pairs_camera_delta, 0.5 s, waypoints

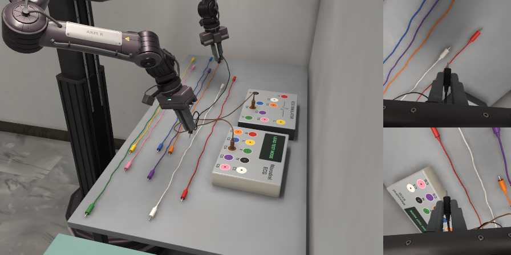R -7 -6 1113, 39 82 43, -72 -2 69, 12. L 116 -298 1596, 24 85 47, 92 -35 17, 11. Base. Camera 751, 0 -84 -54

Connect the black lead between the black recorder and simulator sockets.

R: position x=+112 y=+3 z=-28 rotation rx=+20.7 ry=+18.2 rz=-1.9 grip=-11 | L: position x=+75 y=+46 z=-120 rotation rx=-21.8 ry=-5.8 rz=-10.8 grip=-11 | base forward=+0 left=+0 turn_left=+0.0
